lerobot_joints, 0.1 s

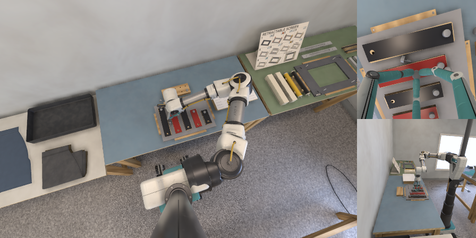R joints 89 40 -115 123 73 -69 132, 458 -113 79, 1 0 -100, 70 -71 1, 12, tips 0 -12 198, 10 7 198, -11 6 198. Torso joints 500. Base. Camera 30 -25 1139, 34 -11 -93, -30 -95 0
{"j1.pos": 88.5, "j2.pos": 40.1, "j3.pos": -115.5, "j4.pos": 122.7, "j5.pos": 73.4, "j6.pos": -69.1, "j7.pos": 131.7, "grip.pos": 7, "thumb_x.pos": 0.0, "thumb_y.pos": -12.4, "thumb_z.pos": 197.9, "index_x.pos": 10.4, "index_y.pos": 6.5, "index_z.pos": 197.9, "middle_x.pos": -11.1, "middle_y.pos": 6.2, "middle_z.pos": 197.9, "t1.pos": 500.4, "forward.pos": 0.0, "left.pos": 0.0, "turn_left.pos": 0.0}

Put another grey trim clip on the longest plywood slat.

{"j1.pos": 87.6, "j2.pos": 37.5, "j3.pos": -116.6, "j4.pos": 128.7, "j5.pos": 69.8, "j6.pos": -70.1, "j7.pos": 140.9, "grip.pos": 14, "thumb_x.pos": 0.0, "thumb_y.pos": 11.7, "thumb_z.pos": 188.3, "index_x.pos": -20.0, "index_y.pos": -11.6, "index_z.pos": 182.2, "middle_x.pos": 19.0, "middle_y.pos": -12.0, "middle_z.pos": 182.4, "t1.pos": 502.0, "forward.pos": -0.1, "left.pos": 0.0, "turn_left.pos": 0.0}
